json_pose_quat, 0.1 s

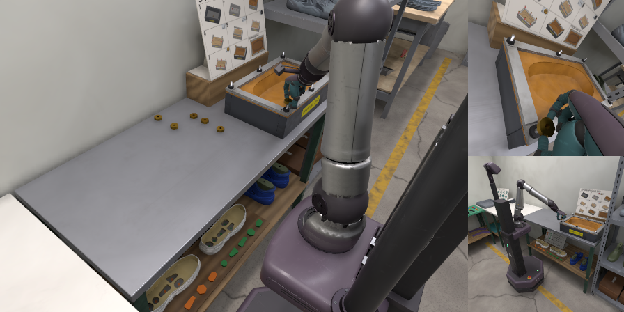R 372 -375 955, 0 0 -100, 70 -71 0, 14, tips 17 26 107, 18 66 108, 7 44 65, -11 42 58, -22 41 53. Base. Camera -1 533 1509, 41 -65 -64, -81 -58 7
{"arm": {"position": [0.372, -0.375, 0.955], "rotation": [0.001, 0.925, 0.380, 0.000], "gripper": 0.014, "thumb": [0.017, 0.026, 0.107], "index": [0.018, 0.066, 0.108], "middle": [0.007, 0.044, 0.065], "ring": [-0.011, 0.042, 0.058], "little": [-0.022, 0.041, 0.053]}, "base": [0.000, 0.000, 0.000]}

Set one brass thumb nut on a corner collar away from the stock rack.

{"arm": {"position": [0.373, -0.375, 0.949], "rotation": [0.001, 0.925, 0.381, 0.000], "gripper": 0.000, "thumb": [0.017, 0.028, 0.105], "index": [0.018, 0.062, 0.106], "ring": [-0.010, 0.042, 0.059], "little": [-0.022, 0.041, 0.052]}}
